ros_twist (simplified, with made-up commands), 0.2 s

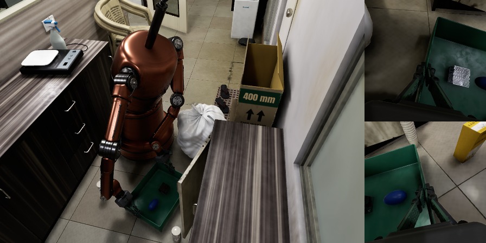R 412 -600 76, 66 -2 -75, -2 -100 1, 3. L 425 -198 74, 51 0 -86, 0 -100 0, 3. Camera 1083 -1057 1655, -39 60 -70, 86 51 -3

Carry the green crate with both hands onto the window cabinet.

right_twist: {linear: {x: 0.000, y: 0.001, z: 0.050}, angular: {x: 0.00, y: 0.00, z: 0.00}}
right_gripper: {position: 0.000}
left_twist: {linear: {x: 0.007, y: 0.007, z: 0.047}, angular: {x: 0.00, y: 0.00, z: 0.00}}
left_gripper: {position: 0.000}
